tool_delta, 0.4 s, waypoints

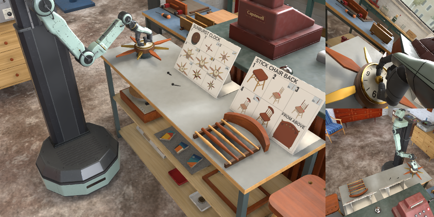R -173 1031 2100, 2 100 1, 86 -2 51, 5, tips 12 38 130, 35 70 131, 8 54 84, -14 51 74. Base. Camera 1105, -3 60 80, 100 5 0

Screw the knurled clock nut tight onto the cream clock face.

R500500501500500500506t504496499i496507499m500500499r500500499 B500500500
